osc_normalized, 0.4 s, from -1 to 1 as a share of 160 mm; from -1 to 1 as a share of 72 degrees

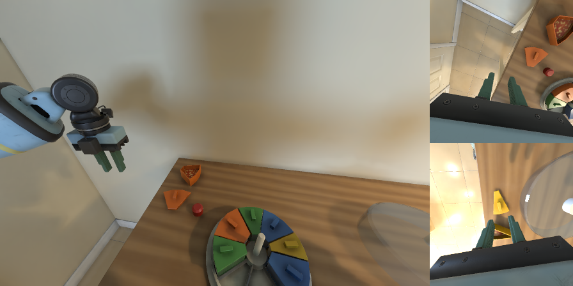R 241 -525 140, 0 0 -100, 98 19 0, 31. L 449 350 199, 0 0 -100, 15 -99 0, 31. Base. Camera 182 14 477, 84 13 -53, 15 -99 0

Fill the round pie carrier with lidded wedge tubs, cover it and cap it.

[-0.018, -0.024, -0.248, 0.000, 0.000, 0.000, 0.44, 0.000, 0.000, 0.000, 0.000, 0.000, 0.000, 0.44, 0.000, 0.000, 0.000]
